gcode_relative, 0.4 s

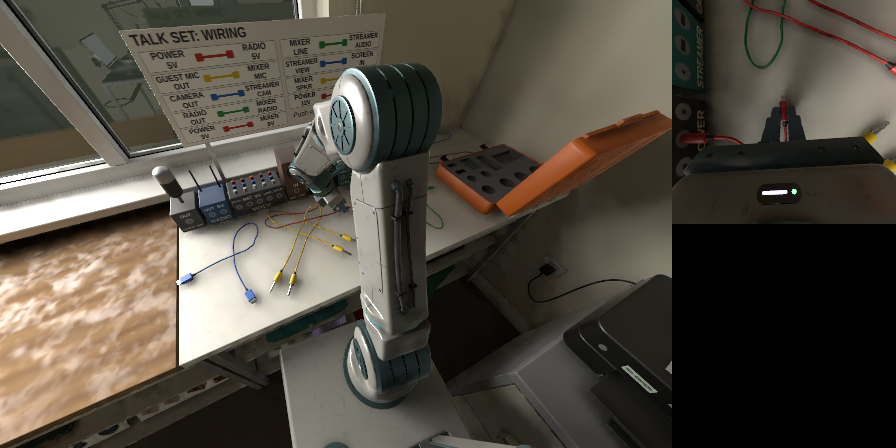R 498 -65 19, 7 -49 -87, -99 -15 1, 10. Base. Camera -2 125 547, 62 -21 -75, -32 -95 0

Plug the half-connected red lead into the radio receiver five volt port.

G91 G1 X2.2 Y14.9 Z70.6 A0.0 B-0.1 C3.6 S0.2
